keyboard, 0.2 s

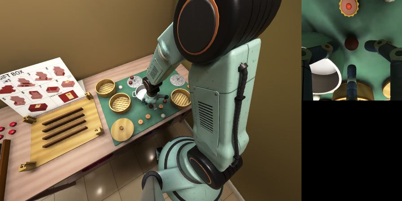R 3 632 325, -2 100 4, -58 2 -81, 51, tips 0 -34 146, 29 16 147, -29 17 146. Base. Camera 705, 0 87 49, 100 0 0

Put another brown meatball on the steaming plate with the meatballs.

> a1 f16 w1 x10 thumb 0 5 0 index -6 -2 0 middle 5 -2 0
